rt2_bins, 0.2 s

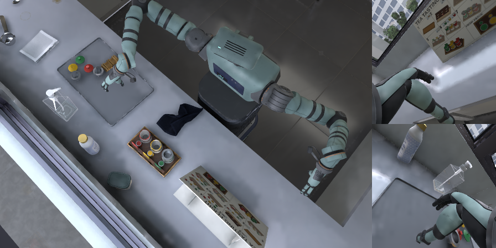R 505 -404 96, 0 0 -100, 89 -46 0, 67, tips 13 0 105, 18 79 105, 3 79 105. L 253 563 145, 0 -1 -100, -94 -34 0, 81, tips 13 10 103, 18 -89 104, 3 -89 105. Base. Camera 781 306 1479, -26 -22 -94, -68 73 2

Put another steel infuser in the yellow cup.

0 122 90 127 128 128 125 43 128 128 128 128 128 128 128 128 128 128 128 128 128 128 128 0 128 128 128 128 128 128 128 128 128 128 128 128
